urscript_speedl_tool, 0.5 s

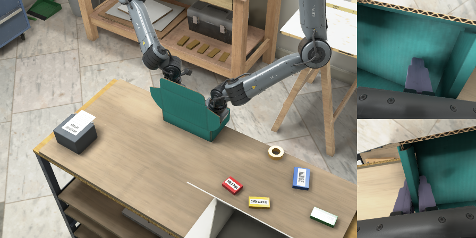R -99 1335 1364, -5 100 2, 82 5 -56, 14. L 39 1347 1261, -26 95 17, 79 31 -53, 0. Base. Camera 1380, -4 72 69, 100 6 0

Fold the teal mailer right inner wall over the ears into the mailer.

speedl(in_tool([0.000, 0.002, 0.030, 0.01, 0.01, 0.00]), a=5) # right
rq_move(230) # right
speedl(in_tool([0.000, 0.000, 0.000, 0.00, 0.00, 0.00]), a=5) # left
rq_move(244) # left
set_base([0.000, 0.000, 0.000])
